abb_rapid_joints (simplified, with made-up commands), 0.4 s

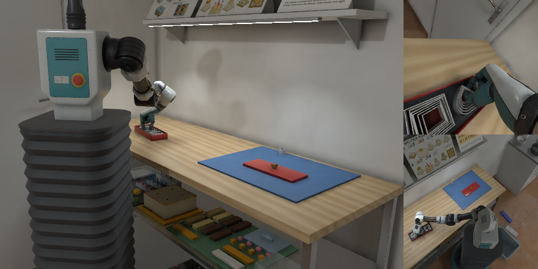R joints 52 -2 44 38 -84 -73, 610 -91 30, -1 7 -100, 26 96 6, 4, tips 16 32 124, 17 57 126, 6 45 63, -10 43 56, -22 42 51. Torso joints 403. Base. Camera -1308 -559 500, 97 9 -25, 9 -100 1
MoveAbsJ [51.5,-2.3,44.3,37.6,-84.5,-73.0], v10, fine, tool0;
g_MoveTo 4.3;
Set_thumb [16.0,31.6,124.3];
Set_index [17.4,56.5,125.5];
Set_middle [6.4,45.1,63.0];
Set_ring [-9.9,42.8,55.7];
Set_little [-21.7,41.5,51.0];
Set_torso [403.1];
Set_base [0.0,0.0,0.0];

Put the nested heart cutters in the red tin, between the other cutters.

MoveAbsJ [50.1,-2.9,47.4,34.5,-85.3,-72.2], v40, fine, tool0;
g_MoveTo 9.7;
Set_thumb [15.0,29.6,124.3];
Set_index [14.2,68.8,125.2];
Set_middle [6.4,43.4,68.7];
Set_ring [-9.9,41.1,61.4];
Set_little [-21.3,40.0,55.6];
Set_base [-0.1,0.0,0.0];
